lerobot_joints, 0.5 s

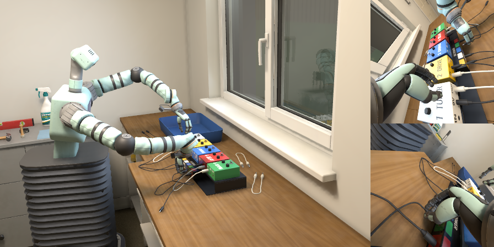R joints 63 55 -51 67 140 -96 -58, 550 -259 34, 0 0 -100, -23 97 0, 5, tips 13 30 104, 20 46 106, 4 49 105. L joints 112 40 -103 82 107 -38 30, 609 -10 155, 0 0 -100, -69 73 -1, 20, tips 13 -23 105, 20 -56 105, 5 -56 105. Torso joints 186. Base. Camera 388 -2038 804, 11 95 -29, 99 -13 -5
{"right_j1.pos": 63.0, "right_j2.pos": 55.1, "right_j3.pos": -50.7, "right_j4.pos": 67.0, "right_j5.pos": 140.1, "right_j6.pos": -96.2, "right_j7.pos": -58.3, "right_grip.pos": 6, "right_thumb_x.pos": 12.5, "right_thumb_y.pos": 30.1, "right_thumb_z.pos": 104.3, "right_index_x.pos": 20.4, "right_index_y.pos": 46.1, "right_index_z.pos": 105.5, "right_middle_x.pos": 4.3, "right_middle_y.pos": 49.0, "right_middle_z.pos": 105.3, "left_j1.pos": 112.3, "left_j2.pos": 39.8, "left_j3.pos": -102.6, "left_j4.pos": 81.6, "left_j5.pos": 106.9, "left_j6.pos": -38.0, "left_j7.pos": 30.3, "left_grip.pos": 25, "left_thumb_x.pos": 12.8, "left_thumb_y.pos": -23.1, "left_thumb_z.pos": 104.6, "left_index_x.pos": 20.1, "left_index_y.pos": -55.5, "left_index_z.pos": 105.4, "left_middle_x.pos": 4.9, "left_middle_y.pos": -55.5, "left_middle_z.pos": 105.4, "t1.pos": 185.5, "forward.pos": 0.0, "left.pos": 0.0, "turn_left.pos": 0.0}

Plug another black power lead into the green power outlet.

{"right_j1.pos": 63.2, "right_j2.pos": 54.7, "right_j3.pos": -50.8, "right_j4.pos": 66.4, "right_j5.pos": 139.7, "right_j6.pos": -96.1, "right_j7.pos": -58.5, "right_grip.pos": 0, "right_thumb_x.pos": 14.4, "right_thumb_y.pos": 48.9, "right_thumb_z.pos": 96.9, "right_index_x.pos": 17.8, "right_index_y.pos": 36.8, "right_index_z.pos": 101.2, "right_middle_x.pos": 4.2, "right_middle_y.pos": 38.6, "right_middle_z.pos": 100.3, "left_j1.pos": 112.2, "left_j2.pos": 39.7, "left_j3.pos": -102.6, "left_j4.pos": 81.5, "left_j5.pos": 107.0, "left_j6.pos": -38.0, "left_j7.pos": 30.1, "left_grip.pos": 24, "left_thumb_x.pos": 12.9, "left_thumb_y.pos": -23.1, "left_thumb_z.pos": 104.6, "left_index_x.pos": 20.6, "left_index_y.pos": -55.1, "left_index_z.pos": 105.4, "left_middle_x.pos": 4.9, "left_middle_y.pos": -55.8, "left_middle_z.pos": 105.3, "t1.pos": 185.5, "forward.pos": 0.0, "left.pos": 0.1, "turn_left.pos": 0.0}
